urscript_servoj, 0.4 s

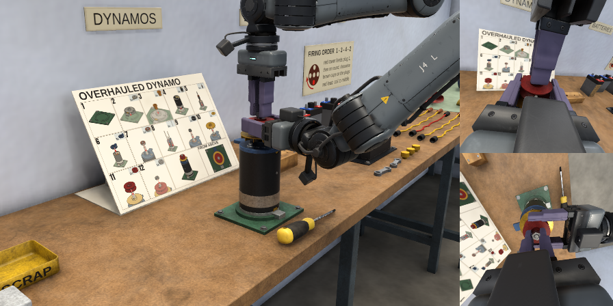R joints 22 -8 -23 67 69 -92 92, 508 -130 238, 0 0 -100, -69 73 0, 16. L joints 23 -8 -38 26 -21 42 -6, 510 -133 210, 59 -81 0, -81 -59 0, 58. Torso joints 727. Base. Camera 562 771 427, 1 -95 -30, -100 -1 -1
servoj([0.3877, -0.1336, -0.3977, 1.1764, 1.2016, -1.6035, 1.5990]) # right
rq_move(212) # right
servoj([0.3962, -0.1370, -0.6712, 0.4470, -0.3684, 0.7355, -0.1087]) # left
rq_move(98) # left
set_torso([0.727])
set_base([0.000, 0.000, 0.0000])

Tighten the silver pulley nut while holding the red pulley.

servoj([0.3868, -0.1331, -0.3974, 1.1778, 1.1970, -1.6038, 1.5943]) # right
rq_move(171) # right
servoj([0.3964, -0.1372, -0.6710, 0.4475, -0.3688, 0.7337, -0.1084]) # left
rq_move(126) # left
set_base([0.000, 0.000, -0.0002])
